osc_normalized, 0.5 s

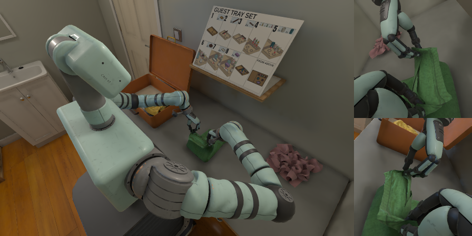R 394 -95 124, -23 0 -97, 49 86 -12, 0, tips 16 36 102, 18 49 105, 7 46 104. L 393 35 122, -24 0 -97, -49 86 13, 0, tips 15 -37 102, 18 -49 105, 2 -45 103. Base. Camera -21 -378 836, 42 55 -72, 75 -66 -7

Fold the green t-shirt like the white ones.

[0.352, -0.008, -0.078, 0.004, 0.112, 0.032, 1.00, 0.000, 0.000, 0.000, 0.000, 0.000, 0.000, 0.000, 0.000, 0.000, 0.353, 0.006, -0.079, -0.006, 0.114, -0.031, 1.00, 0.000, 0.000, 0.000, 0.000, 0.000, 0.000, 0.000, 0.000, 0.000, 0.000, 0.000, 0.000]
